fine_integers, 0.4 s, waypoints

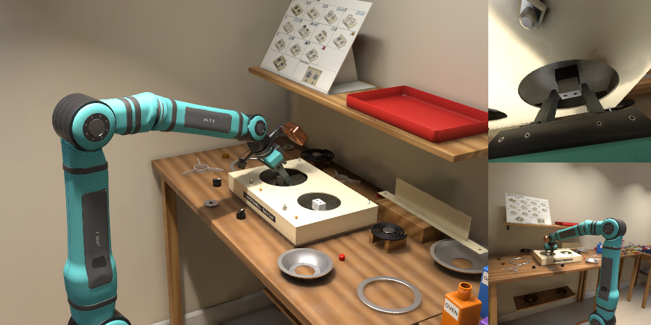R 730 -79 67, 51 -18 -84, 32 95 0, 45. Base. Camera -606 -1194 826, 67 64 -38, 69 -72 -1
73010,-7873,6731,4209,25389,-1282,4480,0,0,0

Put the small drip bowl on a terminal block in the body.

71854,-8658,10255,3938,25488,-1625,4480,-9,11,2
